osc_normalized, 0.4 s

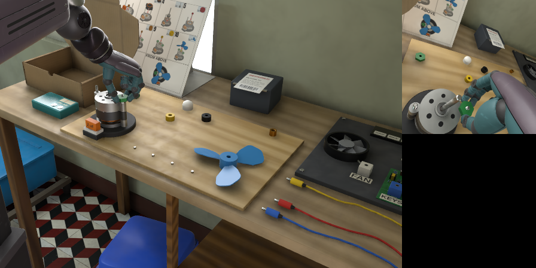R 456 -41 106, 5 8 -100, 68 -73 -2, 16, tips 11 31 123, 24 62 125, 6 63 125, -10 41 57, -22 41 52. Base. Camera -455 -411 583, 84 16 -51, 20 -98 3

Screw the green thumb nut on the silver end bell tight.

[-0.003, -0.007, 0.000, -0.005, -0.004, -0.461, 0.97, 0.008, 0.005, -0.005, 0.000, 0.000, 0.000, 0.000, 0.000, 0.000, 0.000, 0.005, -0.006, -0.002, 0.006, -0.010, 0.000, 0.000, 0.000]
